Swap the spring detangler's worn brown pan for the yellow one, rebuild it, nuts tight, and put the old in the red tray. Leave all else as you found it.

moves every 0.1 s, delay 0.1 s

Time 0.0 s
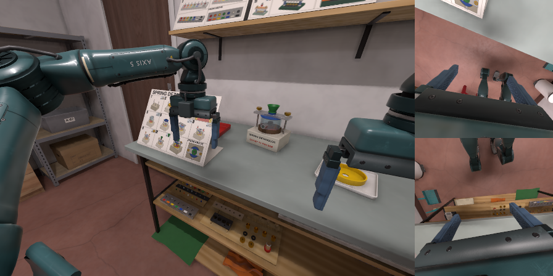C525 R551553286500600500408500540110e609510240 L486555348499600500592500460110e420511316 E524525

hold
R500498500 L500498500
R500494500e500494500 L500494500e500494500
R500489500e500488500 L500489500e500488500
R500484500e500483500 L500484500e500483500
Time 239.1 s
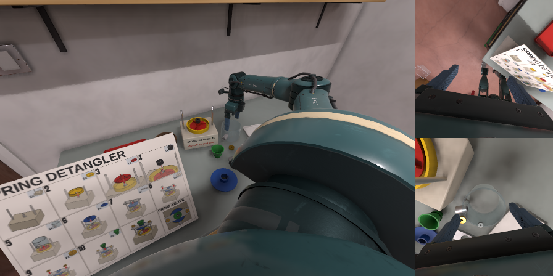C541 R527623409500600500552500585110e561551344 L376547250500600499563500578110e390504177 E449541

R500514500
R500510500
hold
hold
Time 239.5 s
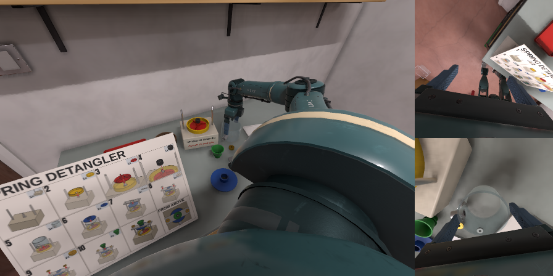C541 R527629409500600500552500585110e560553345 L376547250500600499563500578110e390504177 E449541

R500500500500500500486
hold
R500500500
hold
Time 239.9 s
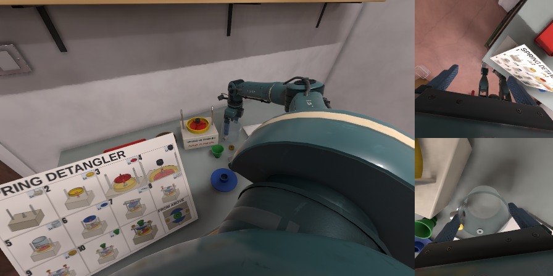C541 R527630409500600500552500585102e560553345 L376547250500600499563500578110e390504177 E449541

hold
R500500500500500500493
R500500500500500500504
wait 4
R500487500
R501473500
R500459499
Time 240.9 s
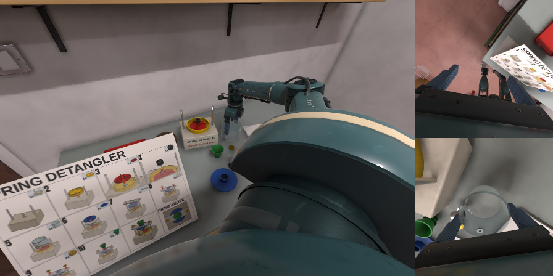C541 R527628408500600500552500585101e560553344 L376547249500600499563500578110e390504177 E449541

R498452496
R494453489
R488459479
R481469469
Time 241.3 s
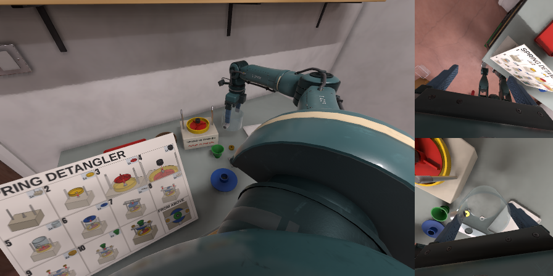C541 R526609406500600500552500585101e565547343 L376547250500600499563500578110e390504177 E449541

R477478463
R475483460
R474485458
R473488457
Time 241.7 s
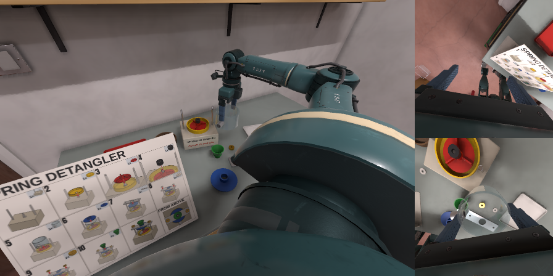C541 R516598391500600501552500585101e571544339 L376547250500600499563500578110e390504177 E449541

R473492458499500500500
R474499459
R475506461
R483515474500500500500
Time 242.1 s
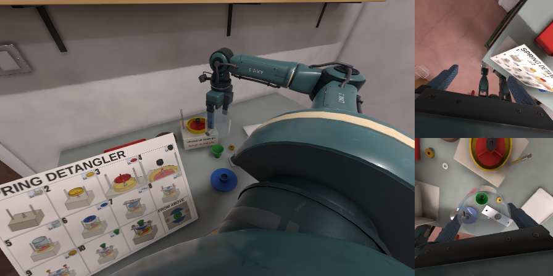C541 R505594373500600500552500585101e572543339 L376547250500600499563500578110e390504177 E449541

R492518488
R496503498
R496485506499498500500
R492479519500489500500
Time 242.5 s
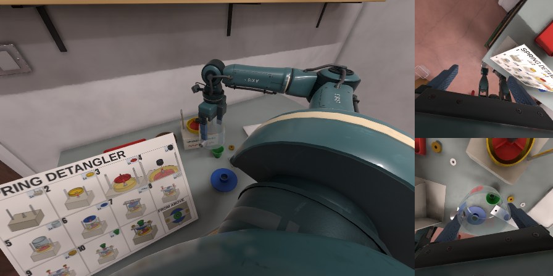C541 R500599366500600500552500585101e570544339 L376547250500600499563500578110e390504177 E449541

R487483532500479500500e477503513 Le500500500
R483487540500474500500e470503516
R481489543500473500500e466503516
R481491544501473500500
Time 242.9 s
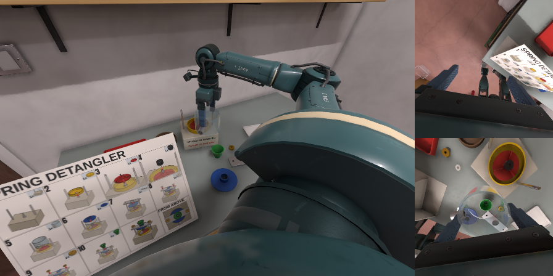C541 R495591378500600499528500596101e561546345 L376547250500600499563500578110e390504177 E449541

R482492544501474501500
R484500540501475500500
R486511534501477500500
R491525523501486500500
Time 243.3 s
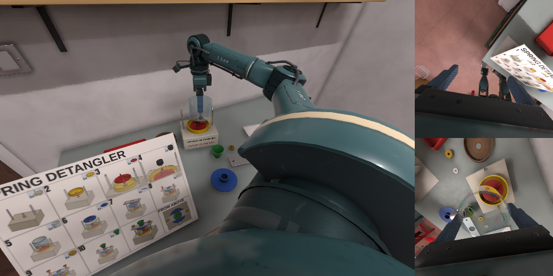C541 R487588397500600499489501599101e544547351 L376547250500600499563500578110e390504177 E449541

R495534513
R499533505
R500526501
R500514500
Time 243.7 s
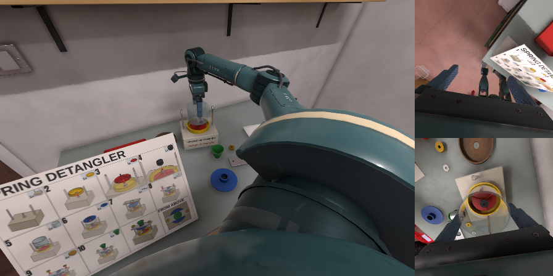C541 R484601403500600500476500597101e538550351 L376547249500600499563500578110e390504177 E449541

R500505500
hold
hold
hold
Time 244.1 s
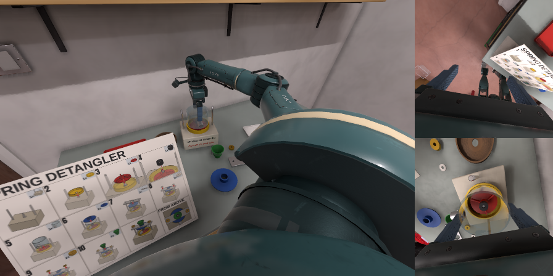C541 R484605403500600500477500597101e538552351 L376547250500600499563500578110e390504177 E449541

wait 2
R500501500
R500503500500499500500
R500505500
R500505500
R500505500
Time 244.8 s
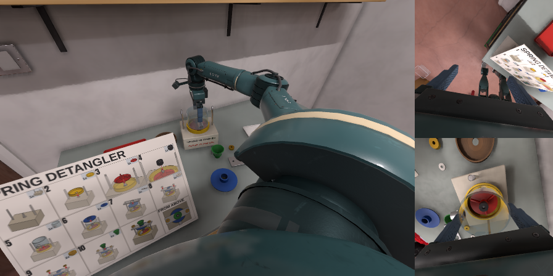C541 R484606403500600500476500597101e538552351 L376547250500600499563500578110e390504177 E449541

R500505500
R500505500
R500505500
R500505500
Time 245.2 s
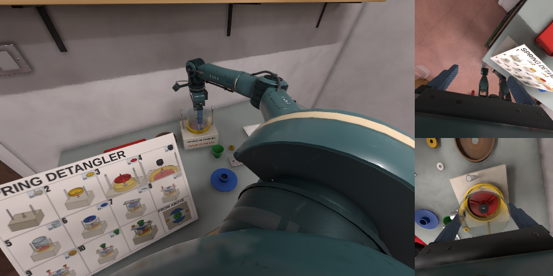C541 R485609404500600500476500597101e538553351 L376547250500600499563500578110e390504177 E449541

R500505500
R500504500
hold
hold
R500502500500500500510
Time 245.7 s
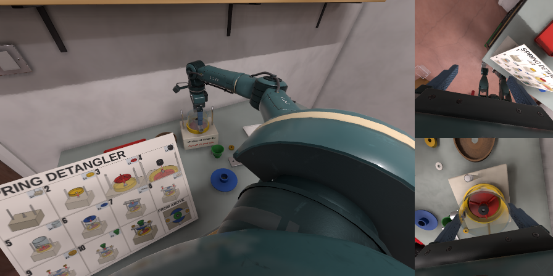C541 R484610404500600500476500597101e538554351 L376547250500600499563500578110e390504177 E449541

hold
hold
hold
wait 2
R500487500
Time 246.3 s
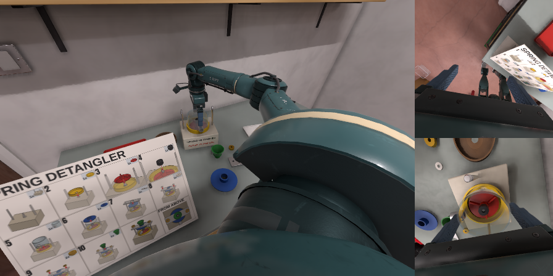C541 R484611404500600500476500597110e538554351 L376547250500600499563500578110e390504177 E449541

R500473499
R500461499
R501456497500501500460
R506467487500504500460
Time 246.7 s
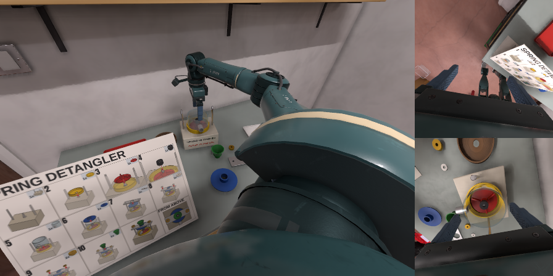C541 R484600403500600500476500597110e538550351 L376547250500600499563500578110e390504177 E449541

R511485476500508500460
R516502466500512500500
R518514459499515500500
R518520456499515500460
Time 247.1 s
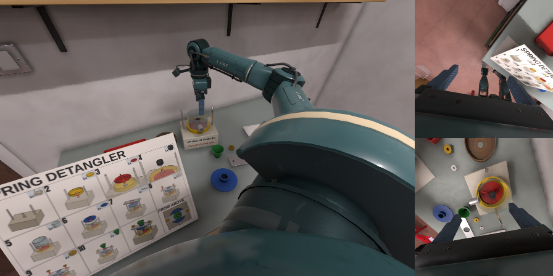C541 R489592394500600501487499599102e548548349 L376547250500600499563500578110e390504177 E449541

R518520456499515500460
R519520456499516500466
R519520456499516500500
R519520456499515500500
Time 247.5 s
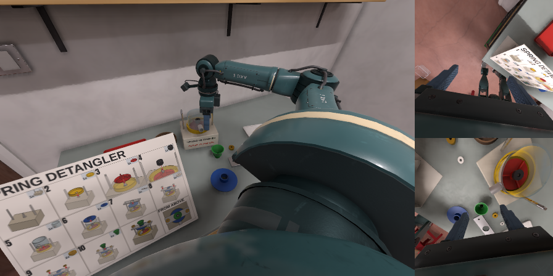C541 R497600375500600501510499599066e565546343 L376547250500600499563500578110e390504177 E449541

R518520456499515500500
R518520457499515500500
R518520458499515500500
R516518463500516500500
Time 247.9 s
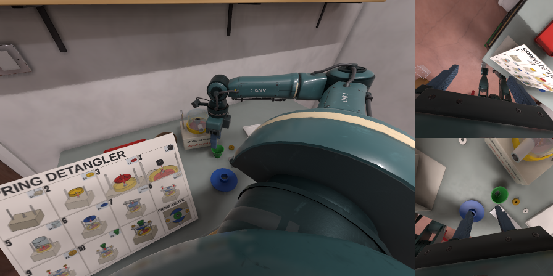C541 R505609356500600500533500594050e576542335 L376547250500600499563500578110e390504177 E449541

R514518469500515500500e511495489
R511524475499510500500e506499494
R508529480499505500500e501501499
R506529487
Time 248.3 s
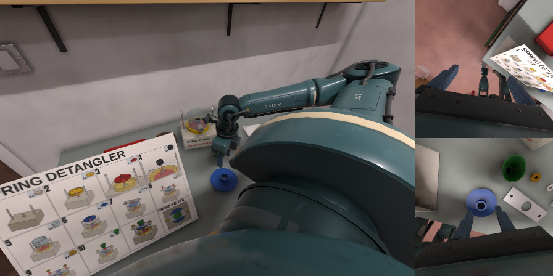C541 R511618341500600500551500586050e582539331 L376547250500600499563500578110e390504177 E449541

R503525494
R501514499
R500505500
hold
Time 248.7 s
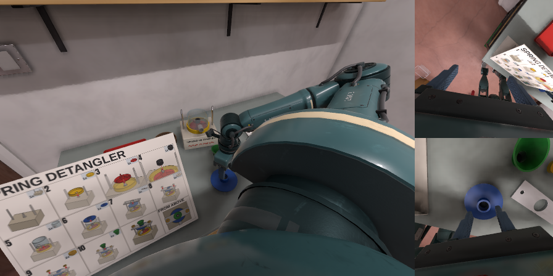C541 R513628338500600500553500585050e580540332 L376547250500600499563500578110e390504177 E449541

hold
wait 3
R499508500
R499517500
R499520500
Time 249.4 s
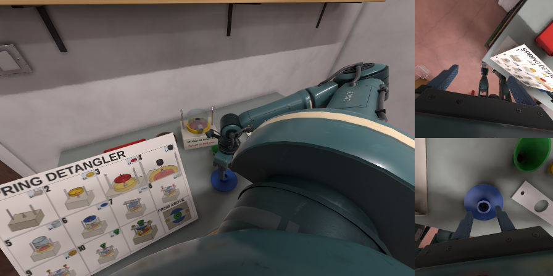C541 R513629338500600500553500585050e579540333 L376547250500600499563500578110e390504177 E449541

R499518500
R500514500
R500509500
R500504500
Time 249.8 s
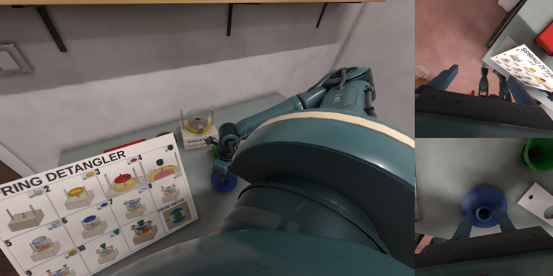C541 R512637338500600499553500585050e577543335 L376547250500600499563500578110e390504177 E449541

hold
R500500500
R500500500501500500479
hold
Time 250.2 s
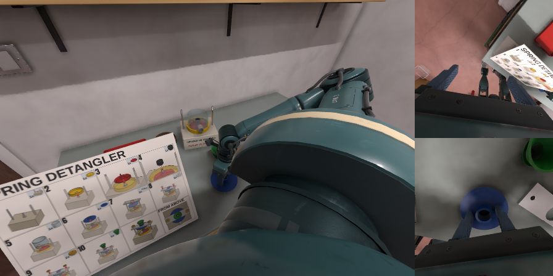C541 R512638338500600500553500585050e576544335 L376547250500600499563500578110e390504177 E449541

hold
hold
hold
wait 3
R500486500
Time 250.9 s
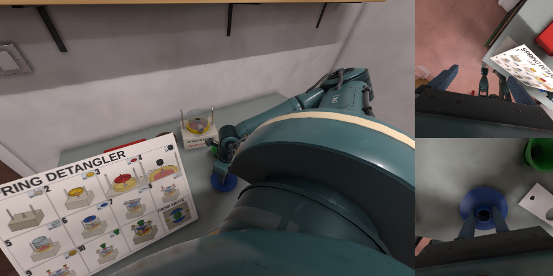C541 R512638338500600500553500585035e576544335 L376547250500600499563500578110e390504177 E449541

R500471501
R498460507
R494455515499498500500
R489461525499491500500
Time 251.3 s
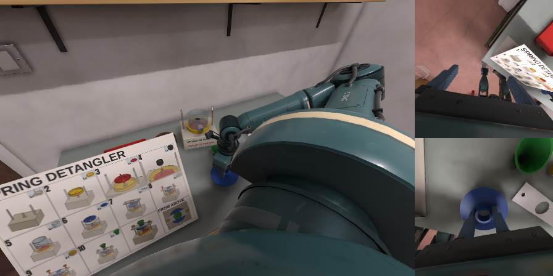C541 R512627339500600501553499585035e579540332 L376547250500600499563500578110e390504177 E449541

R486469533500486500500
R483473538500484500500
R481473542500484500500
R481473544500484500500
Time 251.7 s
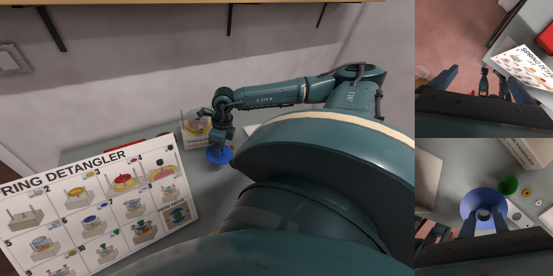C541 R506612353500600500537500593035e577541334 L376547250500600499563500578110e390504177 E449541

R481474544500485500500
R481476544500484500500
R481479544501483500500
R480484546501484500500e466505517
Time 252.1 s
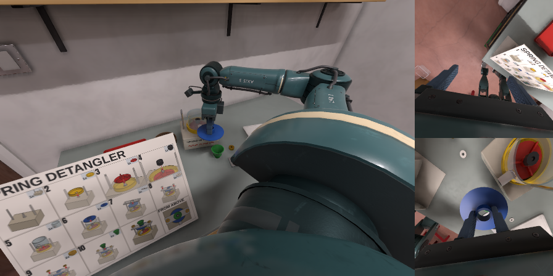C541 R498601372500600499513501599035e566546342 L376547250500600499563500578110e390504177 E449541

R480490548501484500500
R479494550501484500500
R479500548501484500500
R485508535501488500500
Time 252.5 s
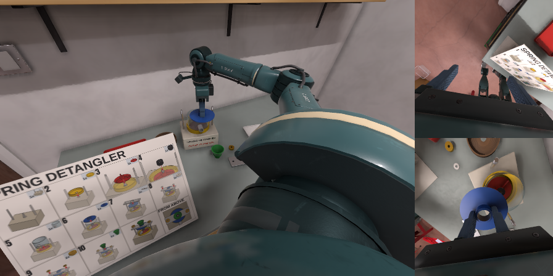C541 R489596393500600499489501599035e549549349 L376547250500600499563500578110e390504177 E449541

R492514520502493500500
R498510509
hold
hold
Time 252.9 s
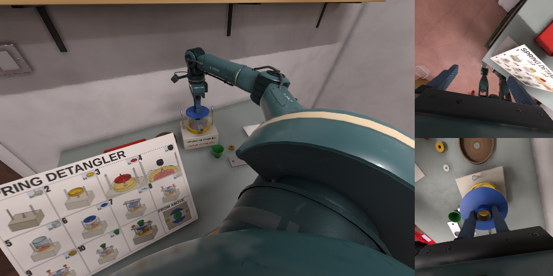C541 R484600403500600500476500597035e538550351 L376547250500600499563500578110e390504177 E449541

hold
hold
R500500500
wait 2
R500501500
R500503500
R500505500
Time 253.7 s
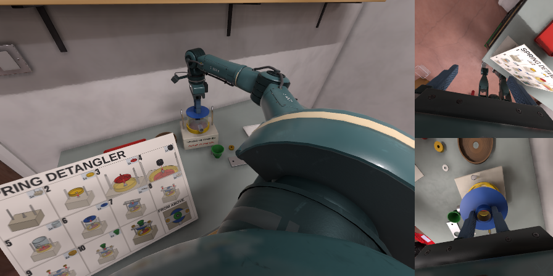C541 R484600403500600500476500597035e538550351 L376547250500600499563500578110e390504177 E449541

R499506500
R499506500
R500505500
R500503500
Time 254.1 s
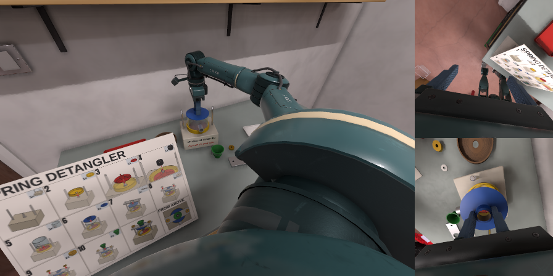C541 R484602403500600500476500597035e538551351 L376547250500600499563500578110e390504177 E449541

R500502500
hold
hold
R500500500500500500500
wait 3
